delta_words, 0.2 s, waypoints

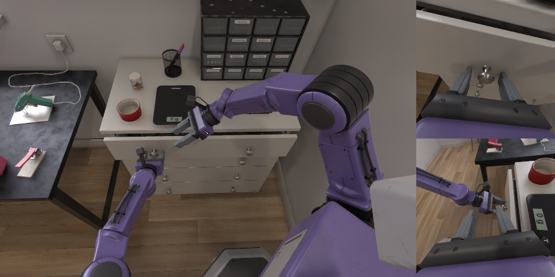R -82 619 428, -77 60 -21, -26 0 97, 46. L -199 813 472, -3 52 85, 100 -1 4, 60. Camera 854, 3 82 57, 100 -3 0

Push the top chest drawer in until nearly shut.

R up 1 near 1 tipaway 0 L up 10 near 20 tipleft 1 open 5
